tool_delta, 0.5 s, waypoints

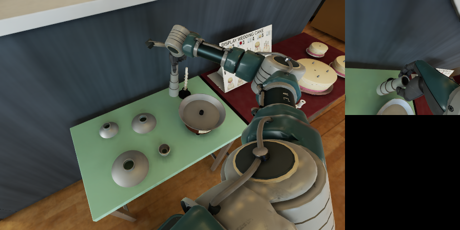R 9 502 637, 1 100 1, 5 -1 100, 24, tips 15 28 124, 24 67 125, 6 67 125, -10 42 56, -22 42 51. Base. Head -41 54. Camera 784, 0 81 59, 100 0 0

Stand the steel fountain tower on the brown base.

R385415438501500511485t502520494i498489497m500489496r500500500l501499500 B500500500
